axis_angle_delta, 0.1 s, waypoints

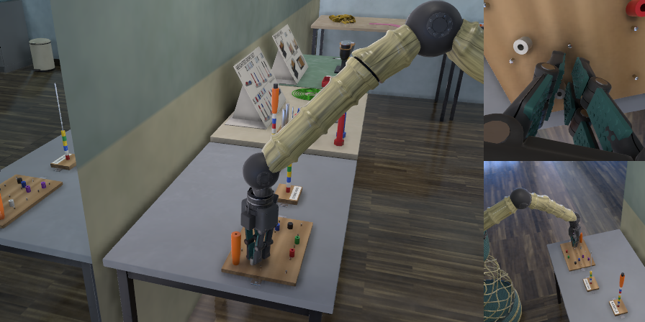R 800 123 28, 0 0 -100, -96 26 0, 12. Camera 319 962 744, 48 -76 -43, -84 -54 1

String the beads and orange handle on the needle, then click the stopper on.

position: 0.0 0.0 1.5; rotation: -0.63 0.78 0.01 0.5; gripper: 0.0
